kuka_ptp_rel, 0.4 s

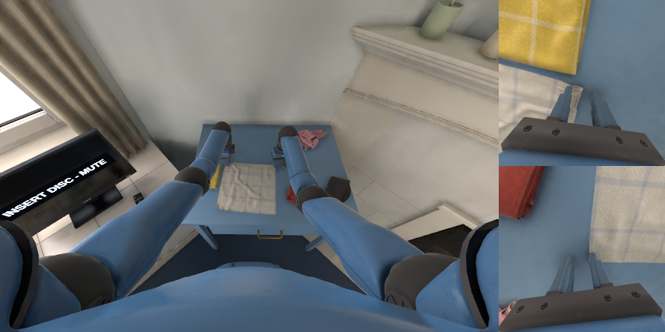R joints -6 36 53 3 -88 -4, 640 -151 200, 1 5 -100, -17 98 4, 31. L joints -10 45 35 0 -80 -80, 664 116 198, 0 0 -100, 100 0 0, 37. Torso joints 679. Base. Head 0 56. Camera 101 0 987, 56 0 -83, 0 -100 0

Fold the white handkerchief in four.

R: PTP_REL {A1 -0.87, A2 0.20, A3 2.73, A4 -1.48, A5 -3.41, A6 -13.63}
R: GRIP(36.0)
L: PTP_REL {A1 -0.02, A2 -1.24, A3 5.33, A4 0.01, A5 -4.09, A6 0.03}
